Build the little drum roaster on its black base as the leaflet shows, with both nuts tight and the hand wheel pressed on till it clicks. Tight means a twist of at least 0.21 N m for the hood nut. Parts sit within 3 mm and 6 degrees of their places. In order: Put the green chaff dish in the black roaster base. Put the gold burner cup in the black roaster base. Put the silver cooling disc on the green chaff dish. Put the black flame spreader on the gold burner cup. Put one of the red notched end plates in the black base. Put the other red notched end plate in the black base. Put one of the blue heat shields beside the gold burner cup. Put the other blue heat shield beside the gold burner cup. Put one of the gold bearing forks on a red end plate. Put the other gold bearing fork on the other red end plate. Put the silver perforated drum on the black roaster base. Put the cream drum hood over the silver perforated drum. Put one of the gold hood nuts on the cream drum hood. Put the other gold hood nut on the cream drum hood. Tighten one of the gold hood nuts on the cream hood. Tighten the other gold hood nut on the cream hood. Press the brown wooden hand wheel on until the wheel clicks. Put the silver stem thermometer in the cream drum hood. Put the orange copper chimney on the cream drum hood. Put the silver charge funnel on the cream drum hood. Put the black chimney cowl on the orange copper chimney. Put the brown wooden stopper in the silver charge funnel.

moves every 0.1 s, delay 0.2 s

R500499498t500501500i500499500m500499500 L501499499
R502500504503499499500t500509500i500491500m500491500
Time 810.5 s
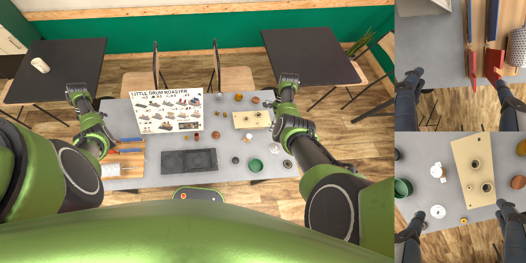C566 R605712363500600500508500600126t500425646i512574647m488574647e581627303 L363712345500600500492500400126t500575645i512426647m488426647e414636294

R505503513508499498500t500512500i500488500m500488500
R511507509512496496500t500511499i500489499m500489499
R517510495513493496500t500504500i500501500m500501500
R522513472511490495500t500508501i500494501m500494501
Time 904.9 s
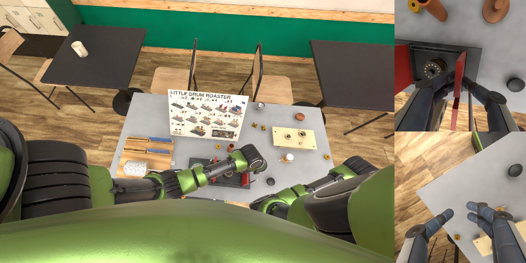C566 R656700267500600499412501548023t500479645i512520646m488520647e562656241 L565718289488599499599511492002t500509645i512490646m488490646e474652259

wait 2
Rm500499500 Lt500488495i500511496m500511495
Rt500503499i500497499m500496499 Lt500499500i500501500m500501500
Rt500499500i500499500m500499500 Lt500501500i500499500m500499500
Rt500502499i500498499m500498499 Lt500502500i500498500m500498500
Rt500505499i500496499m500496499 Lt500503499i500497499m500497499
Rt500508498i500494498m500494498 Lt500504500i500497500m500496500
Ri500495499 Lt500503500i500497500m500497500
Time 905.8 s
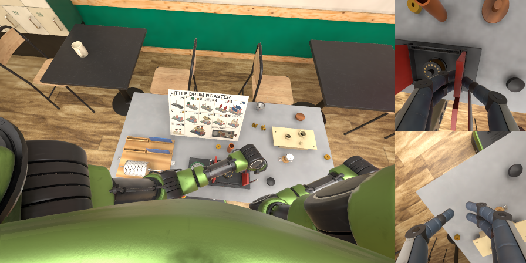C566 R656700268500600499412500548021t500480645i512518646m488518646e562656241 L565718289489599499599511492006t500511645i512488647m488488646e474652259

Rt500497501i500502501m500502501 Lt500503500m500499500
R494500503500498500500t500498501i500501501m500501501 L499492499
R483500513501494500500t500496503i500503502m500503502 L499478499t500502500
R469501524501489500500t500498502 L495462502m500500501
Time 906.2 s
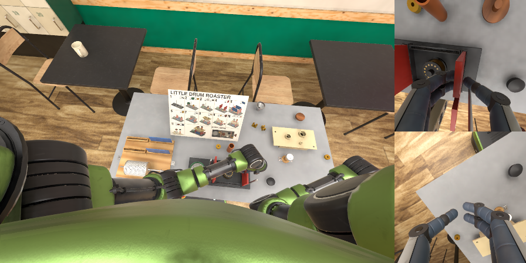C566 R656700267500600499412501548010t500486643i512514645m488513645e562656241 L565718289489599499599511492013t500515645i512485647m488484646e474652259

R456501534501486501500 L488452508500497500500
R448501539500483501500 L476455518500494500500
R443501541500482501500 L463469529500489500500
R441501541501482501500 L452484537500486499500
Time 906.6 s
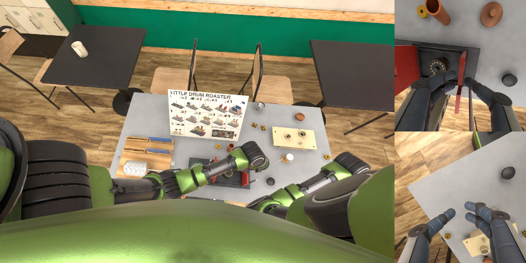C566 R648700274500600500408500539017t500482646i512517647m488516647e556656239 L564708290489599499599511493015t500517645i512484647m488484647e472652259

R440501541501482502500 L445494541501484499500
R440502540501481502500 L441497541501484499500
R439502539501481502500 L439498540501484499500
R438502537501481502500 L438499538501484499500
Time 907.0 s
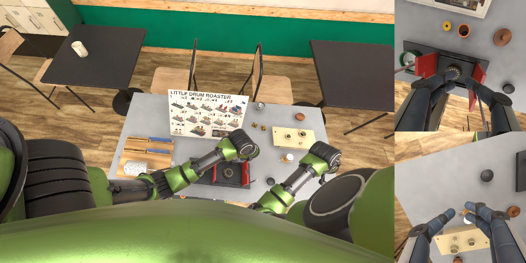C566 R629701288499600499402500520017t500482646i512517647m488516647e550655232 L550701301490600498599510507015t500517645i512484647m488484647e464654258

R437501535501481502500 L437499536501484499500
R437501534501482502500 L436499534501483500500
R436502533501482502500 L435499532501483500500
R435502532501482502500 L434500529501483500500
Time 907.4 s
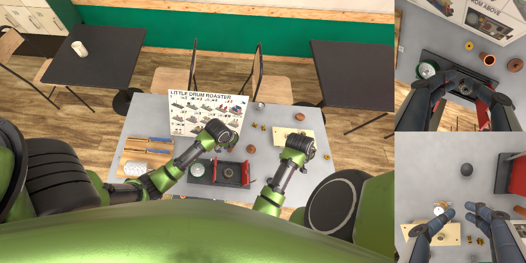C566 R609702300498600499400498498017t500482646i512517647m488516647e550655225 L530700314493600497596508525015t500517645i512484647m488484647e454656254

R434502530500481502500 L433500527501484500500
R433502529500481502500 L432499524501484500500
R433502528500481502500 L431499522502484500500
R432502526500481502500 L431499520502483500500
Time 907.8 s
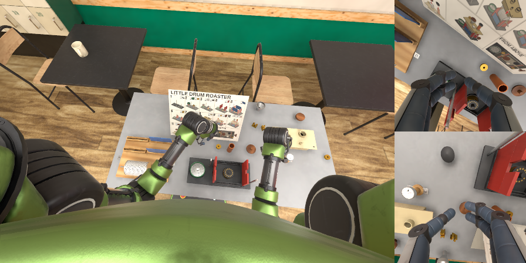C566 R588702311497600499403497478017t500482646i512517647m488516647e555655223 L509700324494600496590507543015t500517645i512484647m488484647e448656248

R432501525500481502500 L430499517502484500500
R431502523500482502500 L429499515502484500500
R431501522500482503500 L428500512502484500500
R430502520499481502500 L428500509501483500500
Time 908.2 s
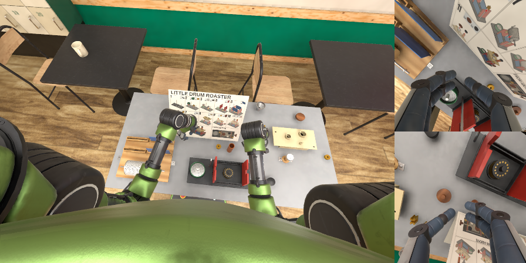C566 R566703319497600498410496457017t500482646i512517647m488516647e560655228 L486700331496600496580505559015t500517645i512484647m488484647e446656242

R430501519499481502500 L428499506501483500500
R429501517499481502500 L428499504501483500500
R429501516499482502500 L428500502501484500500
R429502514499482502500 L428500499502484500500
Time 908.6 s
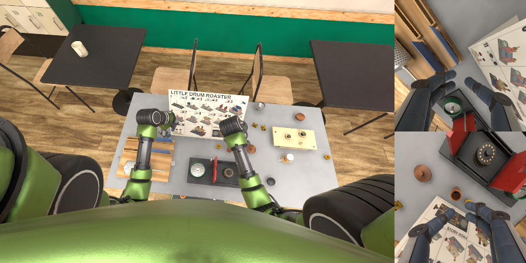C566 R544704326496600496421495439017t500482646i512517647m488516647e560656236 L463700334498600497568504573015t500517645i512484647m488484647e448656238

R429502512500482502500 L427500497502484501500
R428502510500481502500 L427499494501483501500
R428501509499481502500 L428499492501483501500
R428501508499481502500 L429499490501483500500
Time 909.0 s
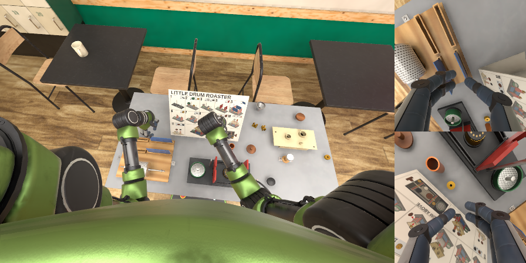C566 R520705331496600494435493424017t500482646i512517647m488516647e555656246 L439700334500600498553502585015t500517645i512484647m488484647e451655238

R429501506499482501500 L429500488501484501500
R429501504499482501500 L435499488501485501500
R429501503499482501500 L447499489501488501500
R429501501499481502500 L462499491501491501500
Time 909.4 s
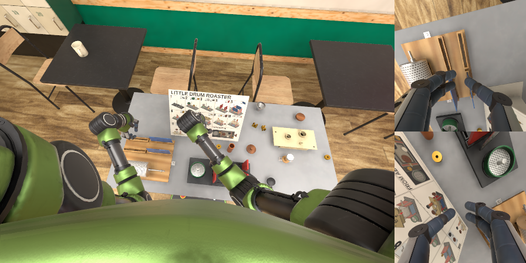C566 R497705333497600492453491412017t500482646i512517647m488516647e545654256 L416700331501600499536500593015t500517645i512484647m488484647e453656242

R429501500499481502500 L479499494
R430503498500482501500
R431506497500482501500
R441512496500485501500 L500499499
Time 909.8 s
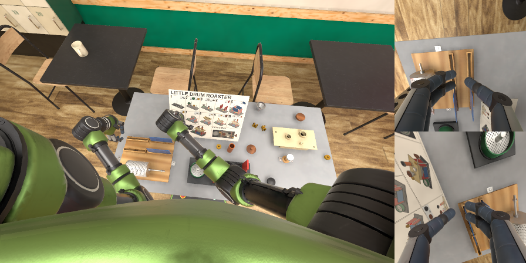C566 R473706334498599490473490404017t500482646i512517647m488516647e533649264 L401700328500600501525499597015t500517645i512484647m488484647e452656245

R459519497499489501500
R478520498
R492514498500497501500
hold
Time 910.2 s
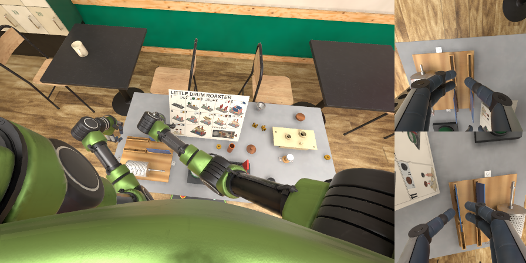C566 R453710333500599489490489401017t500482646i512517647m488516647e520642269 L401700328500600501524500597015t500517645i512484647m488484647e452656245

hold
R501500499
hold
hold
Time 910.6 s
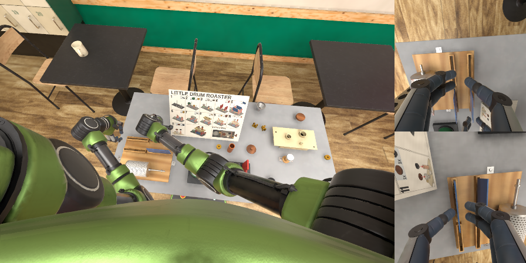C566 R450714333499599489493489401017t500482646i512517647m488516647e518641270 L401700328500600500524500597015t500517645i512484647m488484647e452656245

hold
hold
hold
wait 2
R501499499 L502499499
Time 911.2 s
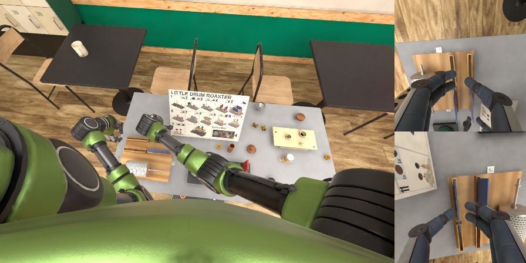C566 R450714333499599489493489401017t500482646i512517647m488516647e518641270 L401700328500600500524500597015t500517645i512484647m488484647e452656245

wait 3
R502506500500501500500
R503513501
R503520501
R502523500500501501500
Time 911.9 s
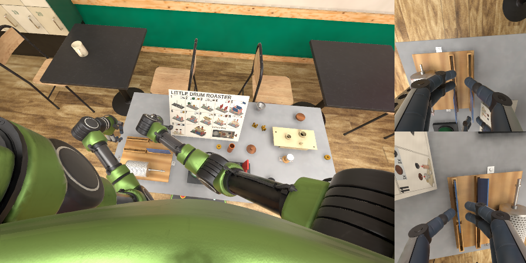C566 R451714333499599489493489401017t500482646i512517647m488516647e518641270 L401700328500600500524500597015t500517645i512484647m488484647e452656245

R501521499
R501516499
hold
hold
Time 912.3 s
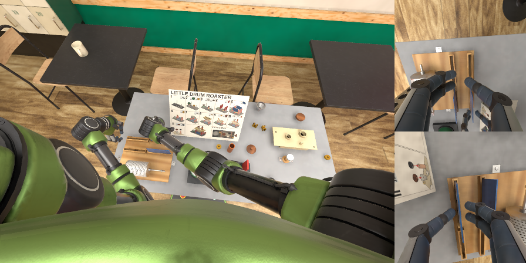C566 R451721333499599488491488401017t500482646i512517647m488516647e516639272 L401700328500600500524500597015t500517645i512484647m488484647e452656245

hold
hold
Rt500505500i500495500m500495500
Rt500506500i500494500
Rt500506500i500494500m500494500
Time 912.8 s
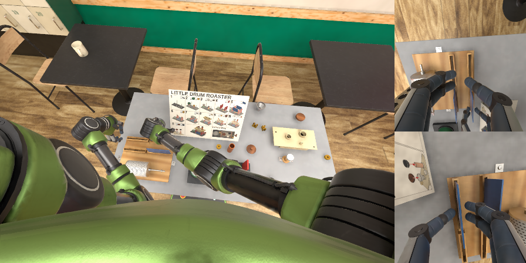C566 R451724333499599489491489401017t500482646i512517647m488516647e516639272 L401700328500600500524500597015t500517645i512484647m488484647e452656245

Rt500506500i500494500m500494500
Rt500506500i500494500m500494500
Rt500506500i500494500m500494500
R501497499t500505497i500496498m500496498
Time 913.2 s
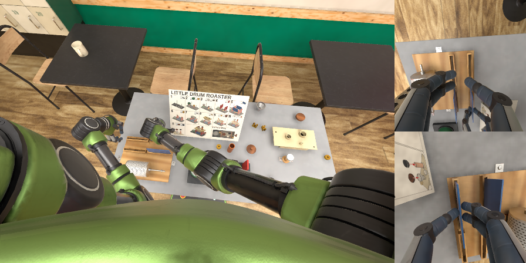C566 R451724333499599489491489401002t500490646i512509647m488509647e516639272 L401700328500600500524500597015t500517645i512484647m488484647e452656245

R501484499t500510494i500492496m500492496
R504469498t500516490i500488493m500488493
R518458493500500500500t500515492
R536458486t500515492m500488494
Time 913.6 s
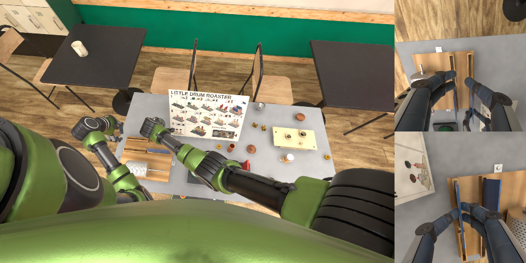C566 R451721333499599489491489401000t500492645i512507647m488507647e516639272 L401700328500600500524500597015t500517645i512484647m488484647e452656245

R552464481500500499500t500515493i500488495
R562470478
R566475477499500498500
R567477476 L501499499
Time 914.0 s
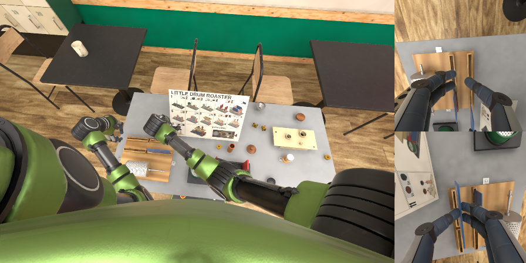C566 R462708330499599489491489401000t500493645i512507646m488507646e527646265 L401700328500600500524500597015t500517645i512484647m488484647e452656245

R568478476
R567478476
R568478476
R568478476500500498500
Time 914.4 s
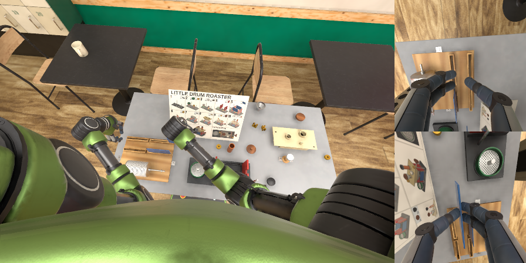C566 R484701323500599489491489401000t500493645i512507646m488507646e543654254 L401700328500600500524500597015t500517645i512484647m488484647e452656245

R568479475
R567479476499500498500
R567479476499500498500
R567478476
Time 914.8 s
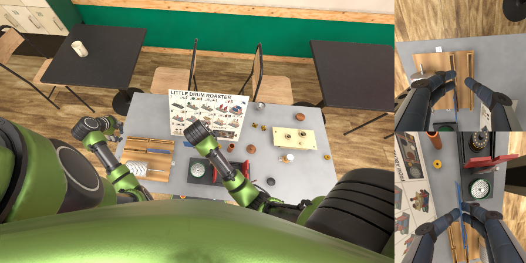C566 R506694316501599489491489401000t500493645i512507646m488507646e557656242 L401700328500600500524500597015t500517645i512484647m488484647e451656245

R567478476
R567480476500500498500
R566489476
R563501477
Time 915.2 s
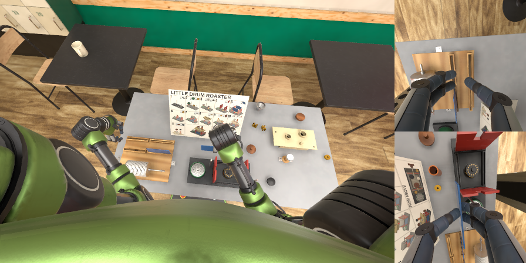C566 R528687309502599488491488401000t500493645i512507646m488507646e566655228 L401700328500600500524500597015t500517645i512484647m488484647e451656245

R548525482
R530546488
R514562494500500499500
R506566497
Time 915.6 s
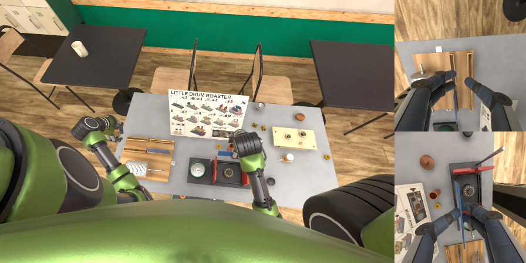C566 R547689303503599488491488401000t500493645i512507646m488507646e567652213 L401700328500600501524500597015t500517645i512484647m488484647e451656246

R502558498
R501545498
R500527499
R500513499
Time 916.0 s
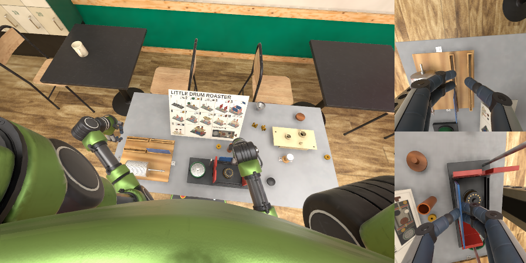C566 R549709302504599487490488401000t500493645i512507646m488507646e567650208 L401700328500600500524500597015t500517645i512484647m488484647e451656245

R500504499
hold
hold
hold
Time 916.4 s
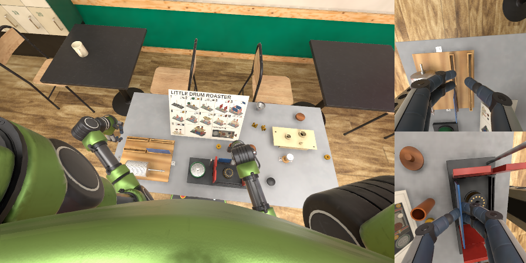C566 R549714302504599488490488401000t500493645i512507646m488507646e567650208 L401700328500600501524500597015t500517645i512484647m488484647e451656245

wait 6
R499500500t500514493i500487494m500487494
hold
hold
hold
hold
R501501499
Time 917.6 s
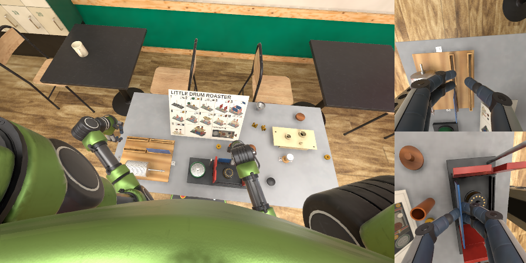C566 R549715302504599488490488401000t500493645i512507646m488507646e567650208 L401700328500600500524500597015t500517645i512484647m488484647e451656245

R501503500499499501500
R501504500
R500504500
R500505500499500501500
R500505499
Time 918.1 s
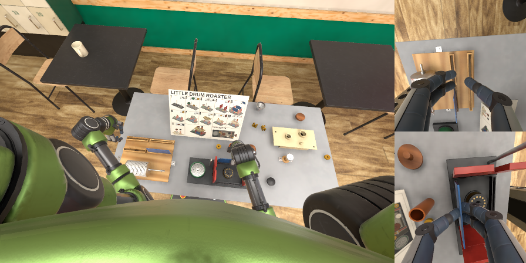C566 R549716302503599487491487401000t500493645i512507646m488507646e566650208 L401700328500600500524500597015t500517645i512484647m488484647e451656245

R500504499
R498503499
R497502499
R497502500
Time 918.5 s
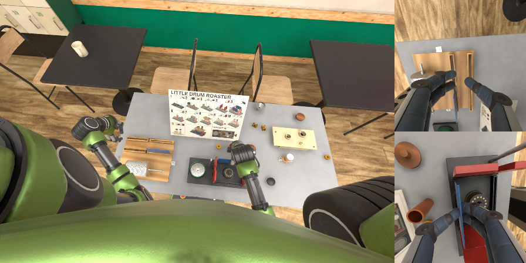C566 R549717302502599486491486401000t500493645i512507646m488507646e566651209 L401700328500600500524500597015t500517645i512484647m488484647e451656245

R499502499501500501500
R501502499501500502500
R502503499501500503500
R502504499500500503500
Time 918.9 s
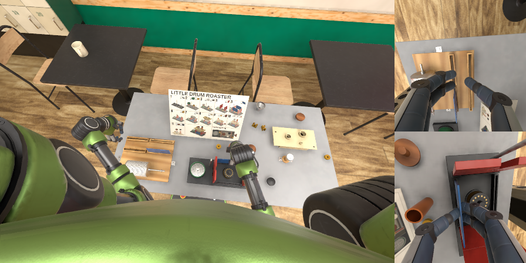C566 R548718302502599486491487401000t500493645i512507646m488507646e566651209 L401700328500600500524500597015t500517645i512484647m488484647e451656245

R502505499500500503500
R503506499
R502506499501500502500
R502506499
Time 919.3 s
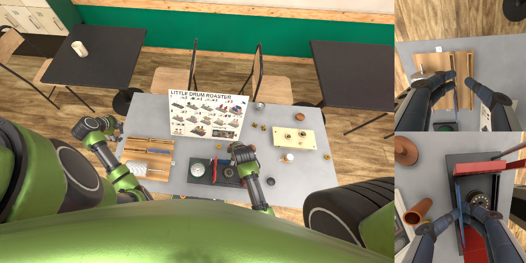C566 R549720302499599487492486401000t500493645i512507646m488507646e565651208 L401700328500600501524500597015t500517645i512484647m488484647e451656245

R501504499
R501503499
hold
hold
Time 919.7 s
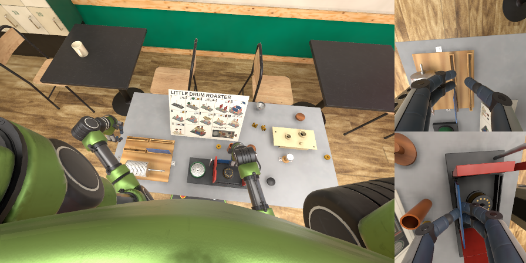C566 R549722302497599487492487401000t500493645i512507646m488507646e564650208 L401700328500600500524500597015t500517645i512484647m488484647e451656245

hold
Rt500511495i500490495m500489495
Rt500504498i500496498m500496498
Rt500499500i500501500m500501500
Rt500498500i500502500m500502500
Rt500497500i500503500m500503500
Rt500496500i500504500m500504500
Rt500493500i500507500m500507500
R500500500
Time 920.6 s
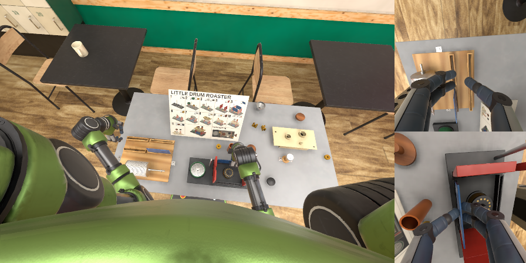C566 R549722302497599487492487401002t500490645i512510646m488510646e564650208 L401700328500600500524500597015t500517645i512484647m488484647e451656245

hold
hold
R500498499 L499499499
R500487499 L492495495500497500500
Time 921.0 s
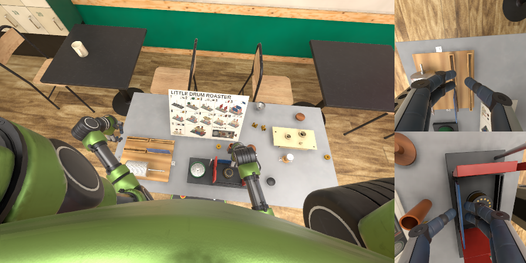C566 R549722302497599487492487401015t500483645i512516646m488516646e564650208 L401700328500600500524500597015t500517645i512484647m488484647e451656245

R499473500 L482490489500494500500
R493459504 L470483483500490500500
R484452510 L460478478500487500500
R470458518 L454475476500485500500
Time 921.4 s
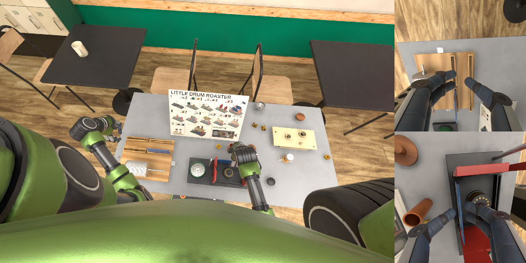C566 R549719302497599487492487401016t500483645i512516646m488516647e564650207 L398699327500600500522500598015t500517645i512484647m488484647e451656246

R458470525 L452474474499485500500
R448486528 L453475475499485500500
R442497527 L454476476499485500500
R439504523500500500500 L463480480499487500500
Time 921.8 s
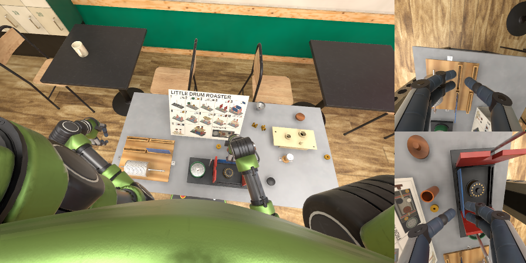C566 R541705307497599488492488401016t500483645i512516646m488516647e566652215 L385691320500600501506499600015t500517645i512484647m488484647e448656249

R437508518 L472485484499491500500
R436509512501500500500 L484490490500495501500
R435510507501500500500
R435510501 L498497497
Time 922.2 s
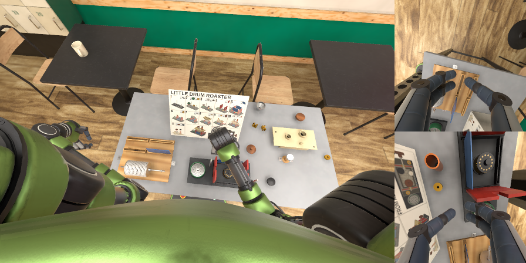C566 R522705315498599487492487401016t500483645i512516646m488516647e564655230 L372684313501600500491500600015t500517645i512484647m488484647e443656252

R435510497
R436510492
R439509489500500500500
R449508488
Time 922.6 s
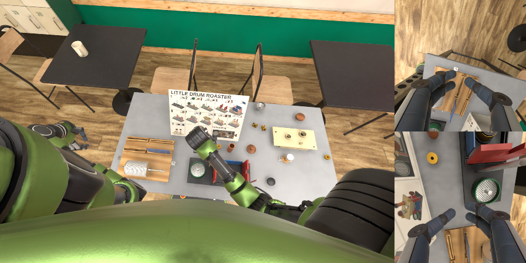C566 R500709316499599488492488401016t500483645i512516646m488516647e557656242 L370683311500600500489500599015t500517645i512484647m488484647e442656252

R462506489501500500500
R477503492
hold
hold
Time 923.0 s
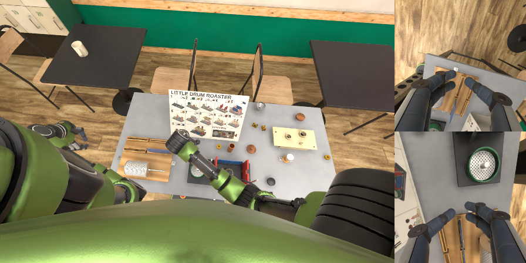C566 R482712313500599488492488401016t500483645i512516646m488516647e549655248 L370683311500600500489500599015t500517645i512484647m488484647e442656252

hold
hold
hold
R501498499 L501497499
